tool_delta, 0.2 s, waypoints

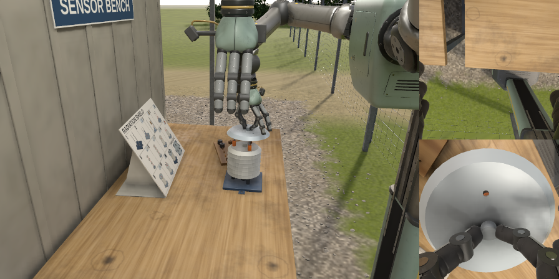R 147 427 1190, 2 100 -3, 78 -4 -62, 11, tips 0 -15 144, 23 78 145, 0 13 146, -23 77 145. L 50 165 643, 0 100 0, 16 0 99, 126, tips 0 76 145, 23 -74 147, 0 -74 147, -23 -74 147. Base. Camera 660, 0 38 93, 100 0 0

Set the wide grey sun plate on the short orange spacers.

R483500508500500500489t500519491i500500500m500471484r500500500 L500500500 B500500500
